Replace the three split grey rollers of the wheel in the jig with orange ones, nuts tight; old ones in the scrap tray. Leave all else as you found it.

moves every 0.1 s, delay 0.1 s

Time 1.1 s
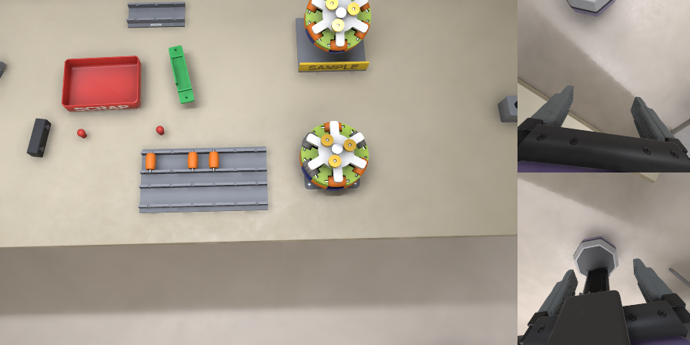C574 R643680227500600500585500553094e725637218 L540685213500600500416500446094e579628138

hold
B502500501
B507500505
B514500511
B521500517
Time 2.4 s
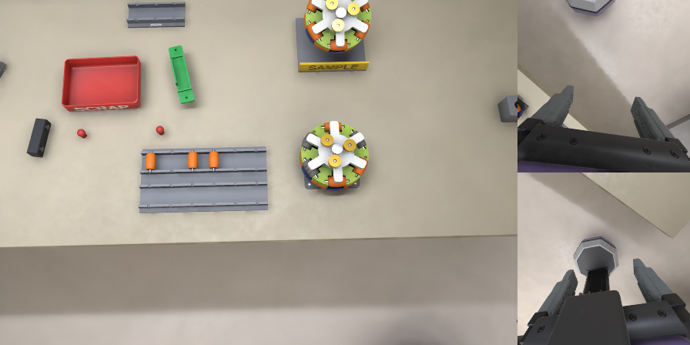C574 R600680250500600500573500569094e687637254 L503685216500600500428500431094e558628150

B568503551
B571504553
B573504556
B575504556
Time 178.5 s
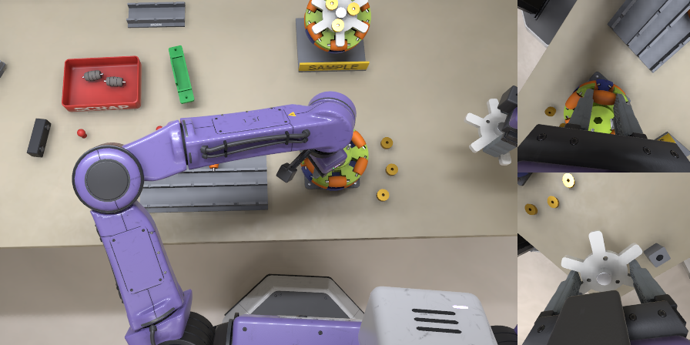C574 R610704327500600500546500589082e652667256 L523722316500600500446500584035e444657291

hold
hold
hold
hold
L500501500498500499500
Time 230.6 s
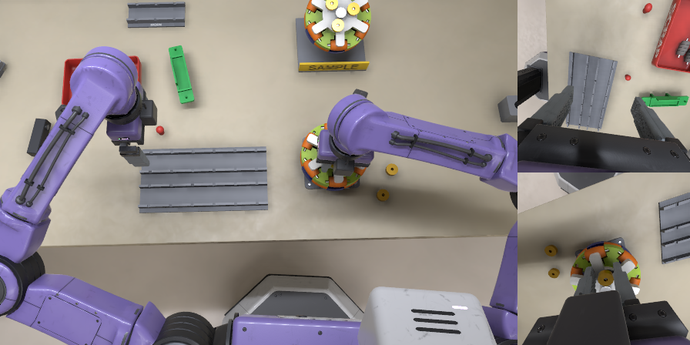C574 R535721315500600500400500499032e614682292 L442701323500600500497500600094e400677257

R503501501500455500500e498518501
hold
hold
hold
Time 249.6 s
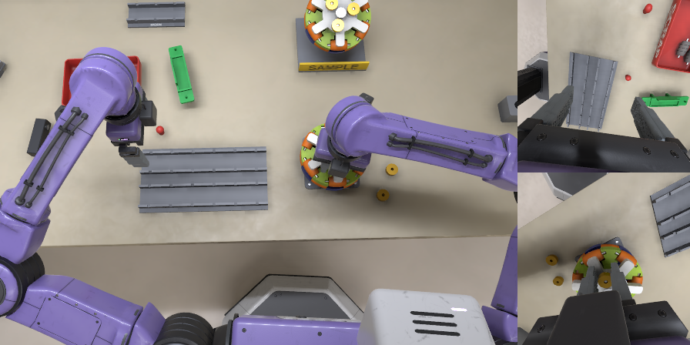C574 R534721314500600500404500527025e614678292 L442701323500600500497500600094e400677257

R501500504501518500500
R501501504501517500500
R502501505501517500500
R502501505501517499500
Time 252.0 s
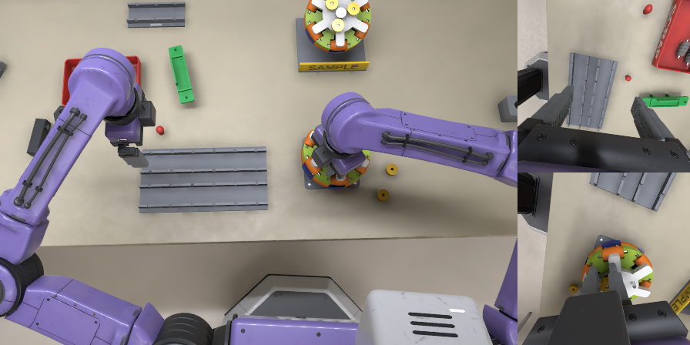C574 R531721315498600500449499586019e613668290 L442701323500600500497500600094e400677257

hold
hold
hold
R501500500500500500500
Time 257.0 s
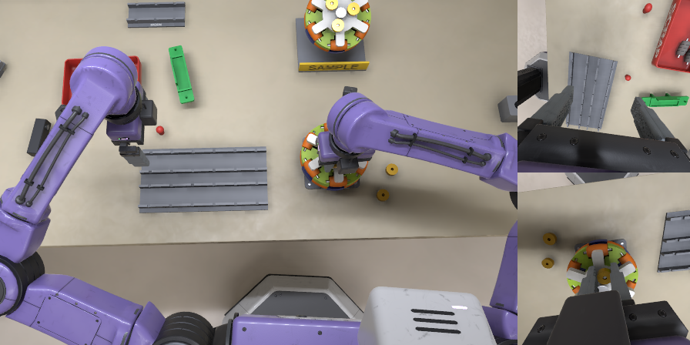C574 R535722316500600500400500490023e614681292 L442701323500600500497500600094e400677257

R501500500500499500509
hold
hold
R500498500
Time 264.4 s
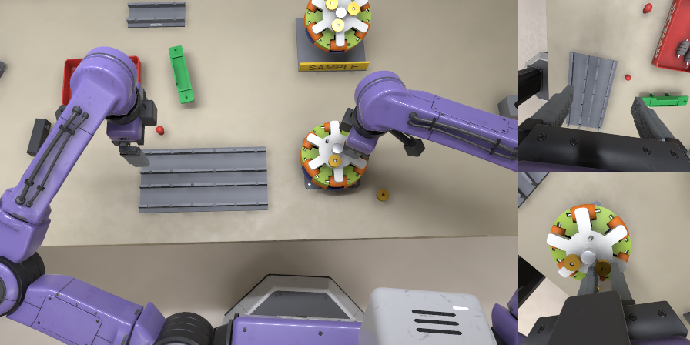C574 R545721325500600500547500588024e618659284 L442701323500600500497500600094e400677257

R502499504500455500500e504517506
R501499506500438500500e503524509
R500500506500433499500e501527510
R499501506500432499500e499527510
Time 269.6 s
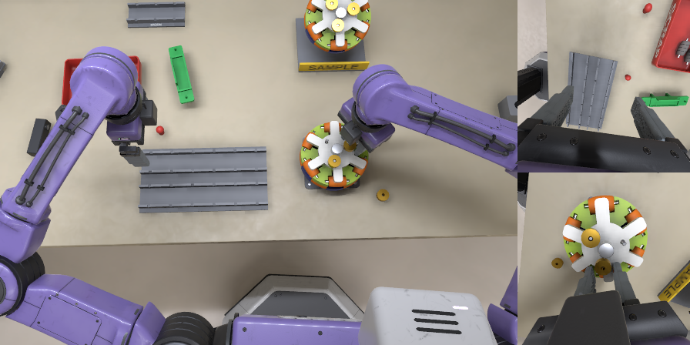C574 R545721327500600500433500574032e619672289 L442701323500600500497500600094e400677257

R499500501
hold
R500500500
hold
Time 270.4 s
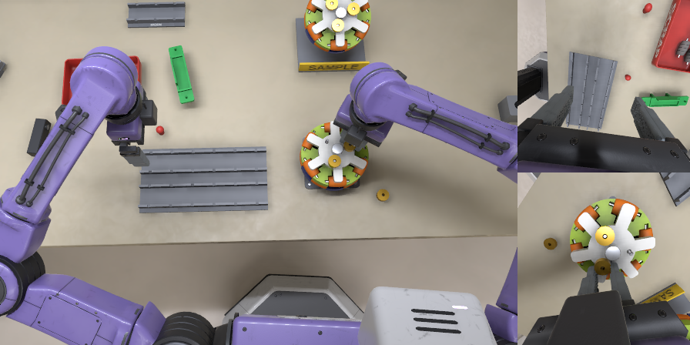C574 R544721328500600500417500556024e618675290 L442701323500600500497500600094e400677257

R503500495500567500500e503476492
R502500494500568500500e501475492
R501500494500568500500e498475492
R500500494500568500500e497474491
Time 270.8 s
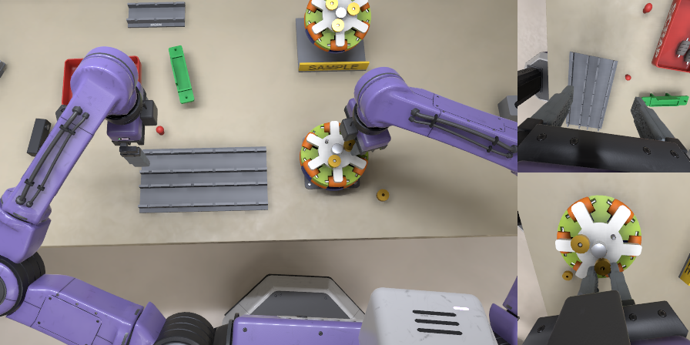C574 R545721326500600501483499599024e619667287 L442701323500600500497500600094e400677257

R499500495500565500500e495475491
R499500497500545500500
R499500499499519500514
R501500502499483500508
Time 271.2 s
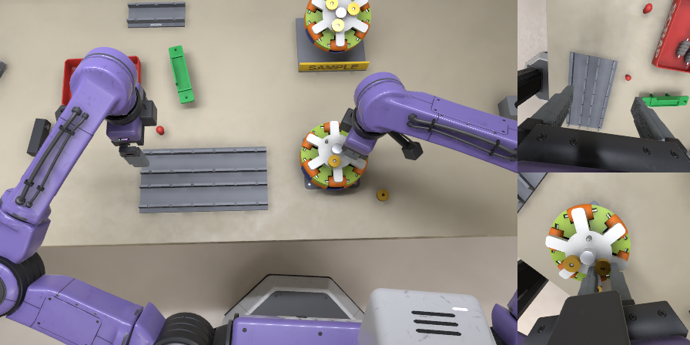C574 R545721324500600501549499587024e618659284 L442701323500600500497500600094e400677257

R501499504500458500500e504517506
R502499504500454500500e504519507
R501500503500463500500e503517506
R500500503500473500500
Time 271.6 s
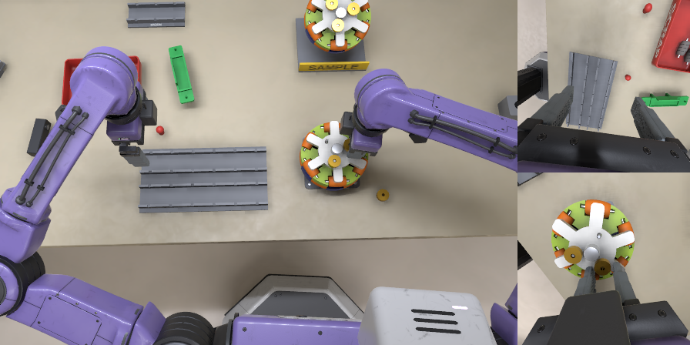C574 R545721325500600500510500599032e619662285 L442701323500600500497500600094e400677257

R500501502500477500500
R500500502500478500500
R500500502500475500500
R499500503501462500500e500515505
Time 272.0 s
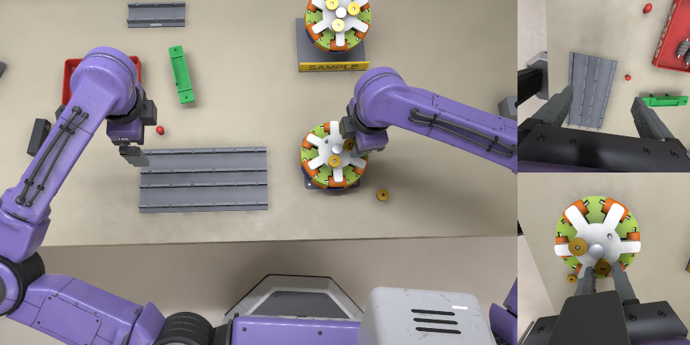C574 R545721326500600500480500598032e619666287 L442701323500600500497500600094e400677257

R497500504500447500500
R496500505500437500500e496526509
R496500504500437500500e495524508
R497500503500455500500e496520506
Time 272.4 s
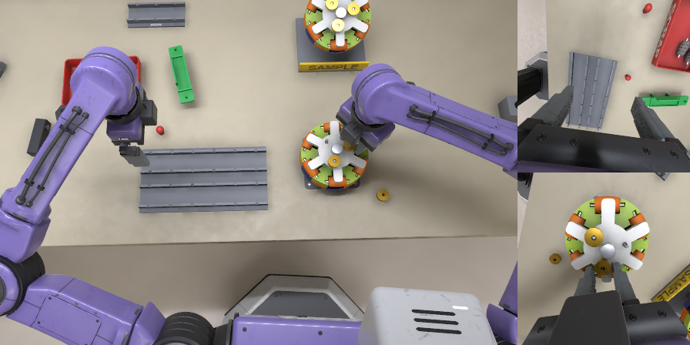C574 R544721328500600500426500567032e619672289 L442701323500600500497500600094e400677257

R499500501501481500489
R502500499501517500500
R504500497500545500500
R504500495500562500500e505476492
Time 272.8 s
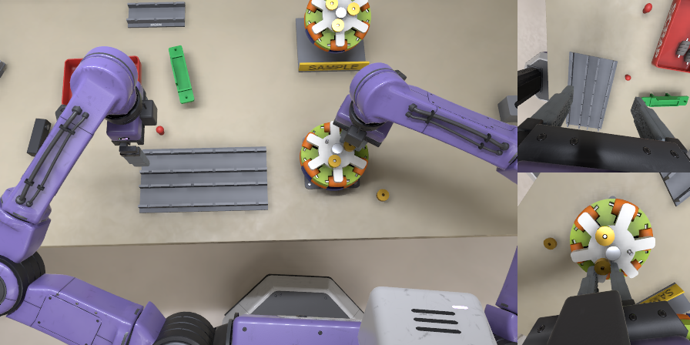C574 R544721328500600500417500555024e618676290 L442701323500600500497500600094e400677257

R503500494500567500500e503476492
R502500494500568500500e501476492
R501500494500568500500e499474491
R500500494500568500500e497474491
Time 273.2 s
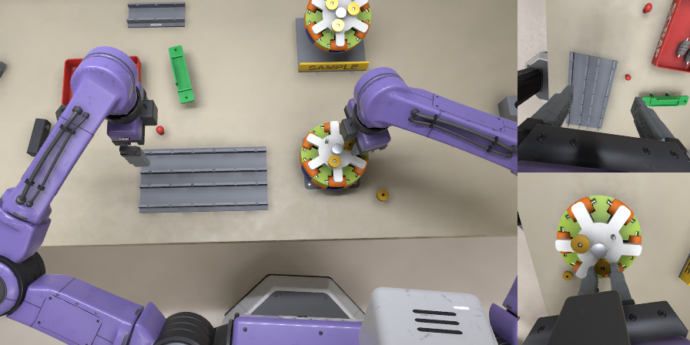C574 R545721326500600501483499599024e619667287 L442701323500600500497500600094e400677257

R499500495500564500500e495475491
R499500497500545500500
R499500499500519500515
R501500502500484500508
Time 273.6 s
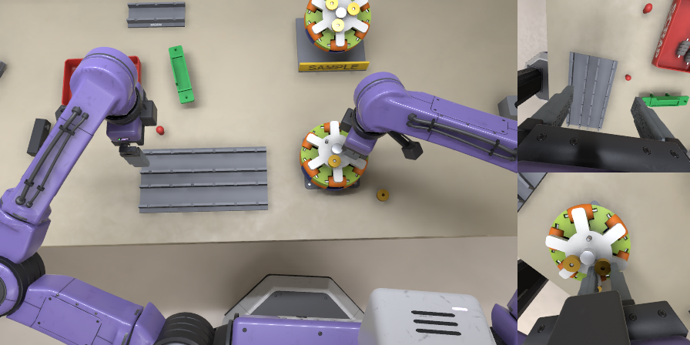C574 R545721324501600500549499587024e618659284 L442701323500600500497500600094e400677257

R501500505500458500500e504518507
R502500505499454500500
R501500503499463500500
R500500502500473500500
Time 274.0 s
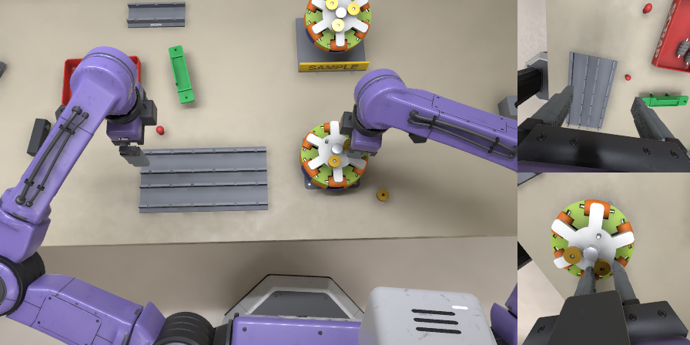C574 R545721326500600500510500599032e619662285 L442701323500600500497500600094e400677257

R500500502501476500500
R500500502500477500500e501510503
R500500502500475500500
R499500503500463500500e499517506
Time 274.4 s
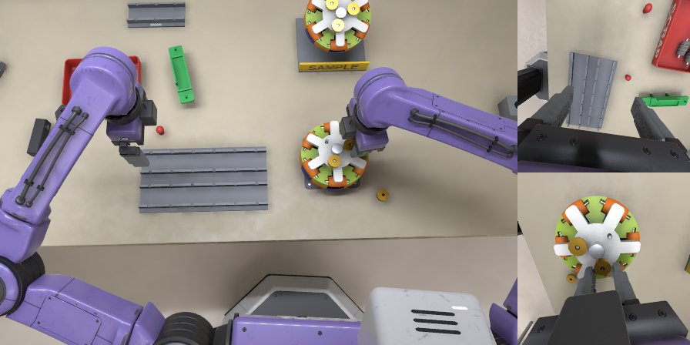C574 R545721326500600500480500598032e619666287 L442701323500600500497500600094e400677257

R497500504500448500500
R496500504500437500500e496526509
R496500504500436500500e495524508
R497500503500455500500e497517505
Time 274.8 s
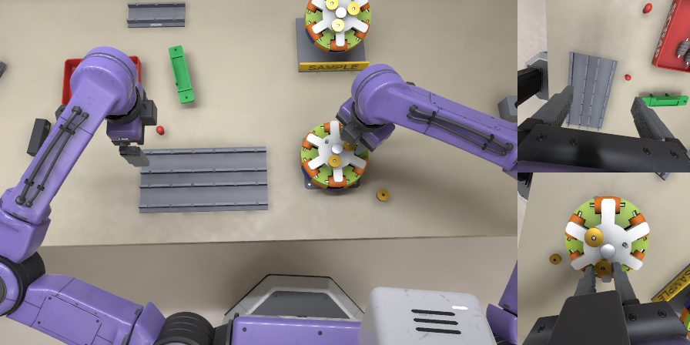C574 R544721328500600500426500567032e619672289 L442701323500600500497500600094e400677257

R499500501500481500489
R501500499500517500500
R503500497501545500500e504484495
R504500495501562500500
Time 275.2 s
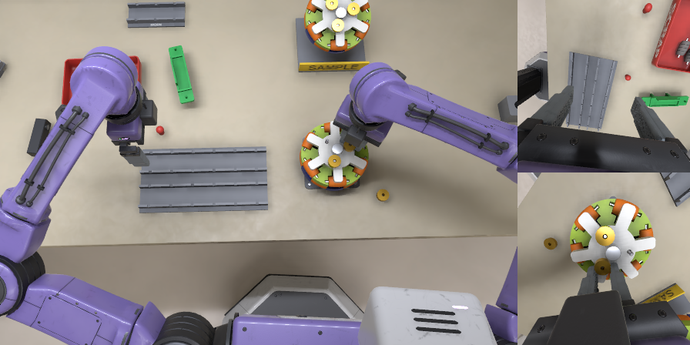C574 R544721328500600500417500555024e618675290 L442701323500600500497500600094e400677257

R504500495500567500500e503476492
R502500494500568500500e502475491
R501500494500568500500e499475491
R500500494500568500500e497474491
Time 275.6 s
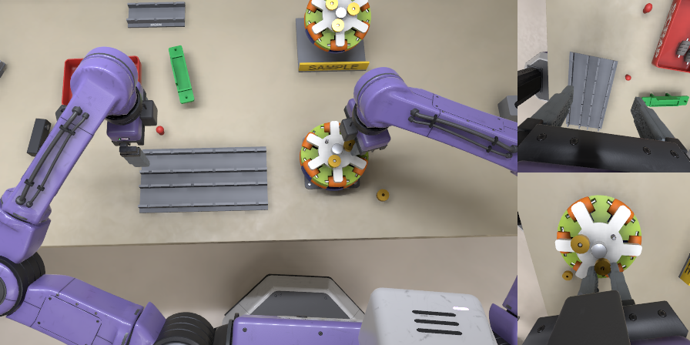C574 R545721326500600501483499599024e619667287 L442701323500600500497500600094e400677257

R499500495500564500500e496475491
R499500497500545500500
R499500499500519500515
R501500502500484500508
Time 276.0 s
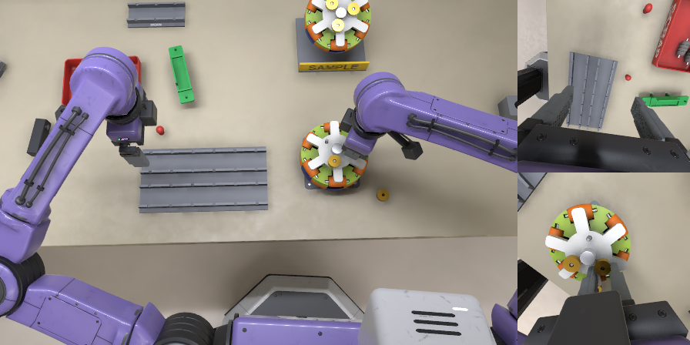C574 R545721324501600500549499587024e618659284 L442701323500600500497500600094e400677257

R501500504500458500500e504517506
R502500504500454500500e504520507
R501500503500463500500e503517506
R500500503500473500500
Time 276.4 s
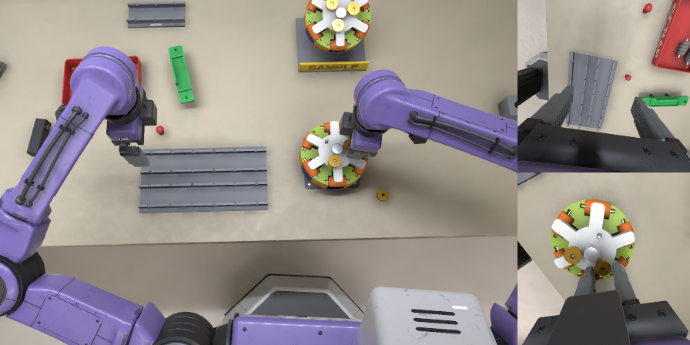C574 R545721326500600500505500600032e619664286 L442701323500600500497500600094e400677257

R500500502500477500500
R500500502500477500500
R500500502500475500500
R499500503500462500500e499517506
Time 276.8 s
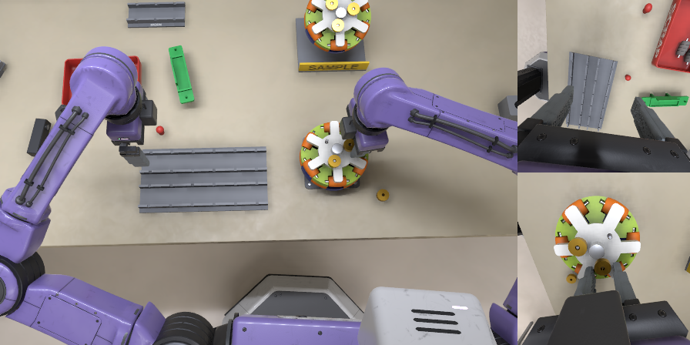C574 R545721326500600500480500598032e620666287 L442701323500600500497500600094e400677257

R497500504500448500500
R496500505500437500500e496527509
R496500504500437500500e495524508
R497500502500455500500
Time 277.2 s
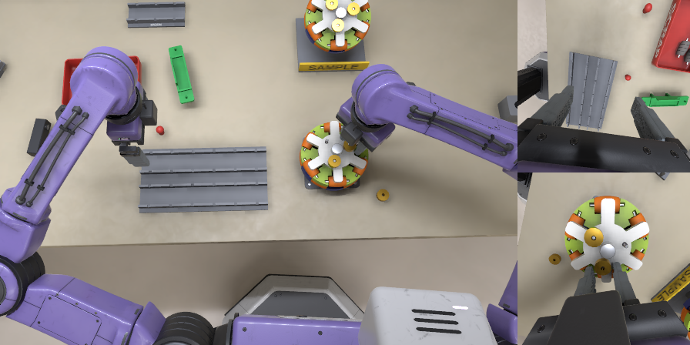C574 R544721328500600500426500567032e619672289 L442701323500600500497500600094e400677257

R499500501
hold
R500500500500499500500
hold
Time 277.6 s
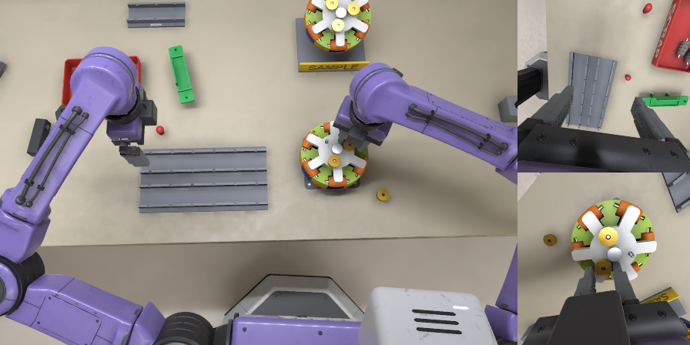C574 R544721328500600500409500542032e618677290 L442701323500600500497500600094e400677257

hold
R502500499500523500489
R504500497500547500500e503483495
R505500496500564500500e505477492
R504499495500568500500e503476492
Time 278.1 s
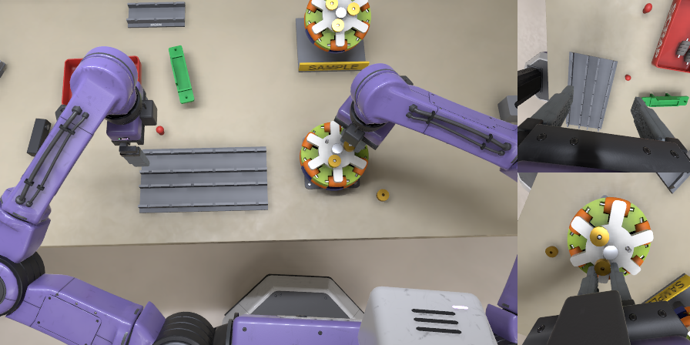C574 R545721328500600500428500570023e619674289 L442701323500600500497500600094e400677257

R502499494500568500500e502474491
R501499494500568500500e499473491
R500499494500568500500e497473491
R499499494500564500500e495474491
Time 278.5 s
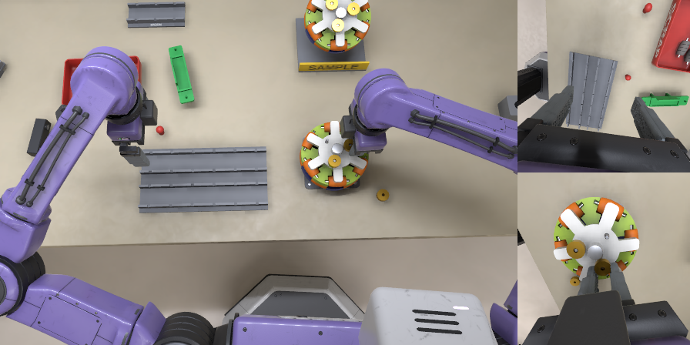C574 R545721326500600500504500600024e620665286 L442701323500600500497500600094e400677257

R499499496500545500500e496482494
R499499499500521500508
R500499501500499500500
R501500501500486500500
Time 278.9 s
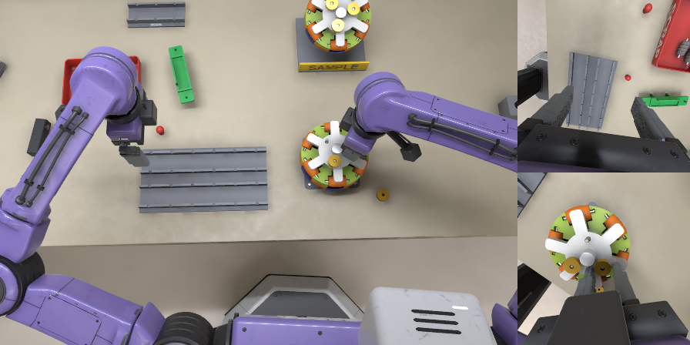C574 R545721324500600500551500586032e618658284 L442701323500600500497500600094e400677257

R501500501500479500500
R501500502500477500500
R501500502500477500500e501510504
R501500502500475499500
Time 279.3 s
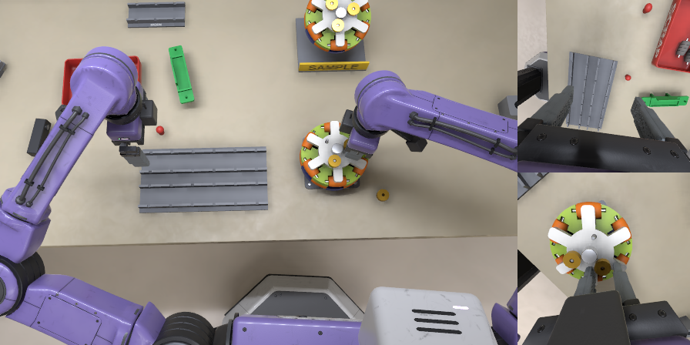C574 R545721325500600500529500596032e619660285 L442701323500600500497500600094e400677257

R500500503500462499500e501517506
R500500505500447500500
R499501506500437500500e500526509
R498500506500433500500e499526509
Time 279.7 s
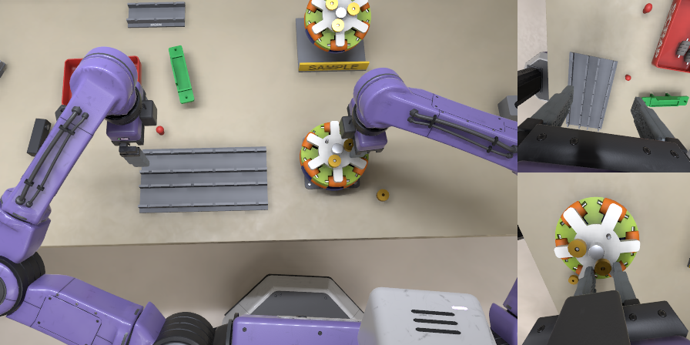C574 R545721326500600500479500598032e619665286 L442701323500600500497500600094e400677257

R496500505500432500500e497528509
R496500504500436500500e495525508
R497501502500455500500
R499500501500481500489
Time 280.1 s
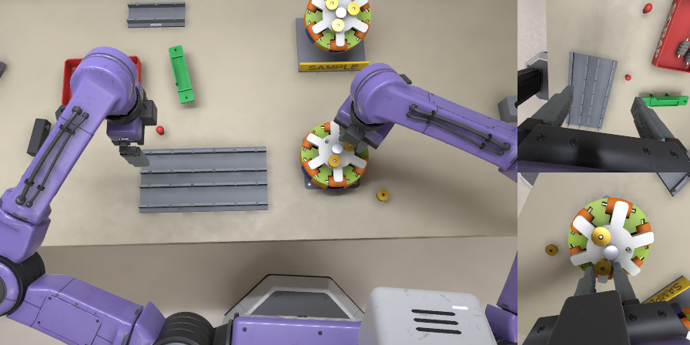C574 R544721328500600500412500548032e618676290 L442701323500600500497500600094e400677257

R501500499500517500500
R503500497500545500500e504483495
R504500495500562500500
R503500494500567500500e504476492
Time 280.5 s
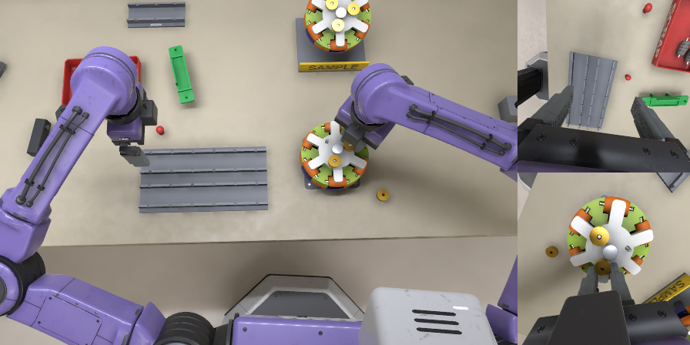C574 R545721328500600500429500570024e618674289 L442701323500600500497500600094e400677257

R502500494500568500500e502475491
R501500494500568500500e499475491
R500500494500568500500e497474491
R499500495500564500500e495474491
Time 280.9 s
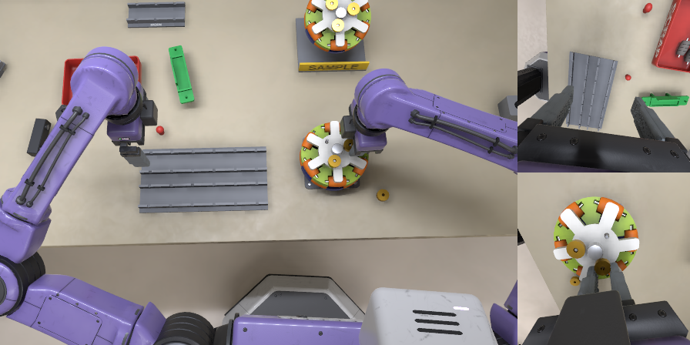C574 R545721325500600500504500600024e619665286 L442701323500600500497500600094e400677257

R499500497500545500500e496482494
R499500499500519500514
R500500502500484500508
R501499504500455500500e503518507
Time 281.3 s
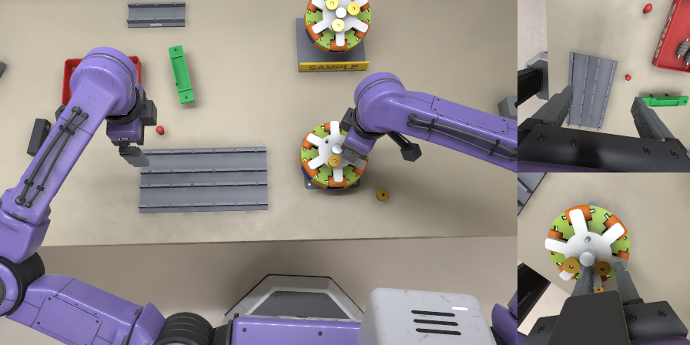C574 R545721324500600500549500587038e618658284 L442701323500600500497500600094e400677257

R502499506500438500500e504526509
R501500506500433500500e502528510
R499501506500432499500e500527509
R498500506500432499500e498526509
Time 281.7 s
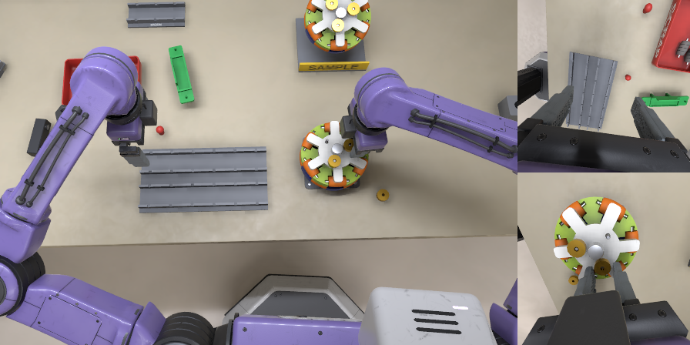C574 R545721326500600500479500598032e619666286 L442701323500600500497500600094e400677257

R496500505500432500500e496526509
R496500504500436500500e495524508
R497501502500455500500
R499500501500481500489
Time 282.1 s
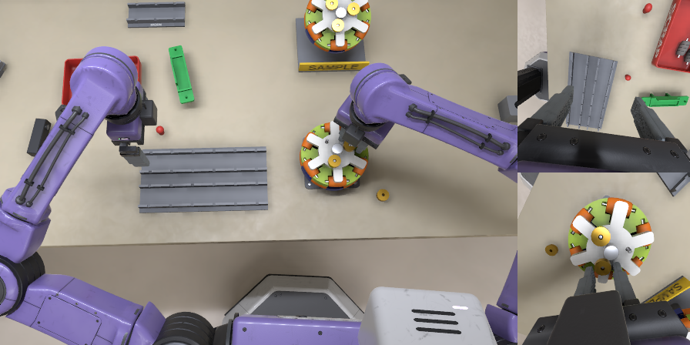C574 R544721328500600500412500547032e618676290 L442701323500600500497500600094e400677257

R501500499501517500500
R503500497501545500500e504484495
R504500495500562500500
R503500494500567500500e503476492
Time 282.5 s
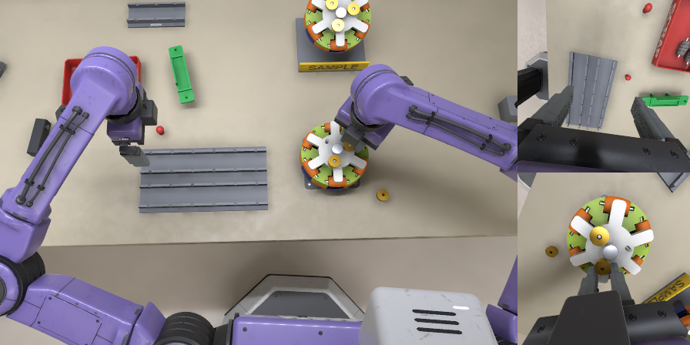C574 R545721328500600501428500570024e618674289 L442701323500600500497500600094e400677257

R502500494500568500500e502474491
R501500494500568500500e500474491
R500500494500568500500e497473491
R499500495500564500500e496475491
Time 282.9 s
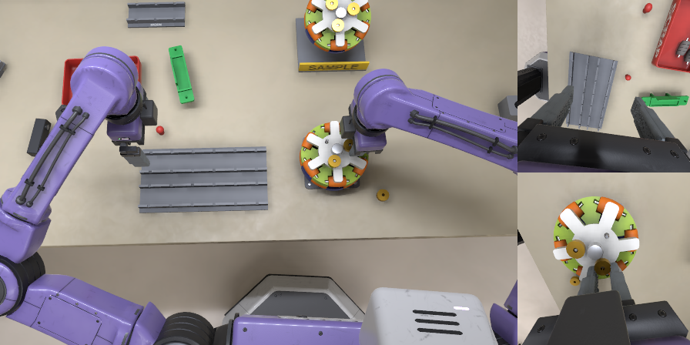C574 R545721325500600500504500600024e619665286 L442701323500600500497500600094e400677257

R499500497500545500500
R499500499500519500514
R500500502500484500508
R501499504500458500500e504517506
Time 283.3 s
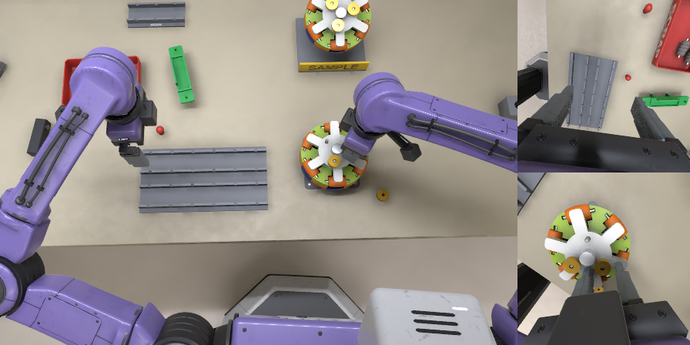C574 R545721324501600500549500587038e618658284 L442701323500600500497500600094e400677257

R502499504500454500500e504520507
R501500504500463500500
R501500503500473500500
R500500502500477500500
